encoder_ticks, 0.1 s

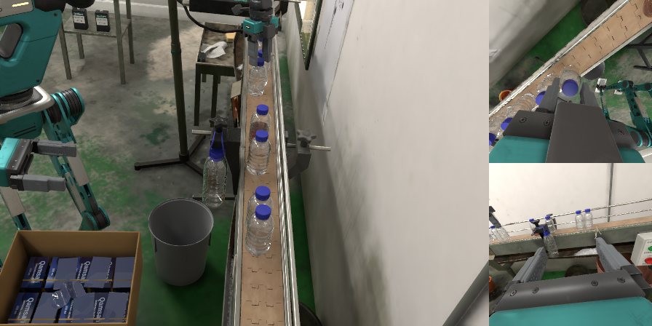R joints 78 57 -111 120 -64 -25 -45, 471 -64 906, 63 77 -9, 77 -64 0, 94. L joints 57 94 -57 81 94 -83 -16, 361 613 899, 13 -1 -99, -6 -100 0, 42. Torso joints 120. Camera 1184 -328 1535, -51 57 -64, 69 72 10
2934,2692,790,3416,1323,1761,1542,94,2697,3121,1403,2969,3120,1100,1861,42,120

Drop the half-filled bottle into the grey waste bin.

2935,2693,790,3417,1325,1762,1540,94,2697,3123,1402,2971,3121,1101,1861,42,120
